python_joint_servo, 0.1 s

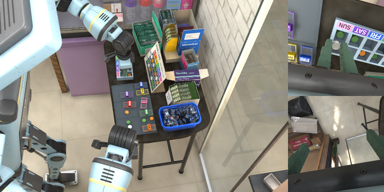R joints 73 39 -67 116 70 -102 70, 400 -164 949, 0 0 -100, 0 100 0, 110. L joints 55 56 -69 94 62 -70 43, 414 363 758, 0 0 -100, -10 99 0, 16. Torso joints 491. Base. Camera 415 -580 2066, 5 52 -85, 100 -6 2
right.servo_j([1.282, 0.677, -1.168, 2.025, 1.219, -1.785, 1.226])
right.gripper.move(0.110)
left.servo_j([0.954, 0.985, -1.211, 1.634, 1.081, -1.226, 0.750])
left.gripper.move(0.016)
torso.move(0.491)
base.move(0.000, 0.000, 0.000)

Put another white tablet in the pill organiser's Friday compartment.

left.servo_j([0.925, 1.059, -1.188, 1.592, 1.133, -1.172, 0.640])
left.gripper.move(0.013)
